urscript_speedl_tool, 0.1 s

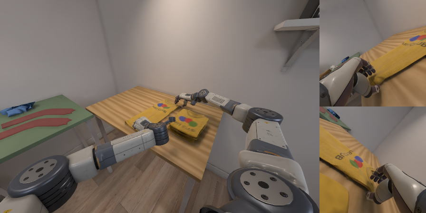R 152 433 733, -30 90 32, -69 -44 58, 38, tips 15 20 125, 21 73 126, 4 73 125, -12 73 122, -28 75 109. L -91 432 461, -18 88 43, 63 44 -64, 37, tips 15 -21 124, 21 -73 126, 4 -73 126, -13 -73 122, -27 -75 109. Base. Head -36 32. Camera 463, 0 52 85, 100 0 0

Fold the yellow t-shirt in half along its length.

speedl(in_tool([-0.001, 0.011, -0.020, 0.00, 0.00, 0.00]), a=5) # right
rq_move(154) # right
set_thumb([0.000, 0.000, 0.000]) # right
set_index([0.000, 0.000, 0.000]) # right
set_middle([0.000, 0.000, 0.000]) # right
set_ring([0.000, 0.000, 0.000]) # right
set_little([0.000, 0.000, 0.000]) # right
speedl(in_tool([0.005, -0.010, -0.020, 0.00, 0.00, 0.00]), a=5) # left
rq_move(155) # left
set_thumb([0.000, 0.000, 0.000]) # left
set_index([0.000, 0.000, 0.000]) # left
set_middle([0.000, 0.000, 0.000]) # left
set_ring([0.000, 0.000, 0.000]) # left
set_little([0.000, 0.000, 0.000]) # left
set_base([0.000, 0.000, 0.00])
set_head([0.00, 0.00])
